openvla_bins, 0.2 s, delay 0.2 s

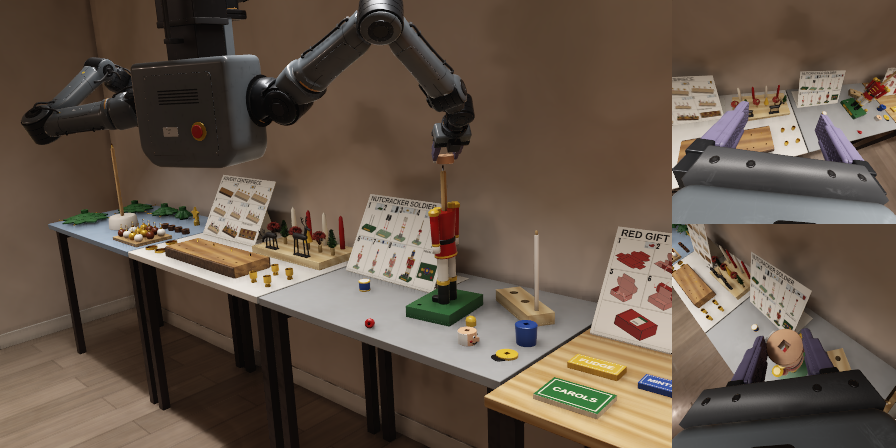R 306 -197 1868, -3 45 89, 99 -9 8, 49. L -553 -409 2302, 85 33 42, 37 19 -91, 94. Base. Camera 1532, -7 -97 -23

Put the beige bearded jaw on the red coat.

128 133 133 128 128 128 105 128 128 128 128 128 128 255 128 128 128
